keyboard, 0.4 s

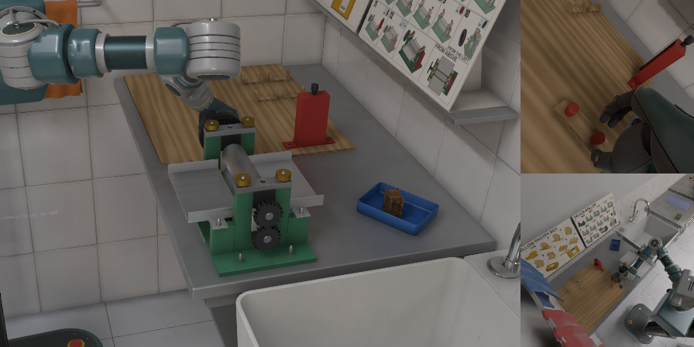R -57 843 1562, -1 100 1, 82 0 58, 38, tips 15 20 125, 24 73 125, 7 73 125, -10 40 66, -22 40 59. Base. Camera 1739, 3 51 86, 100 -6 0

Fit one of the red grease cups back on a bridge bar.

> f7 w1
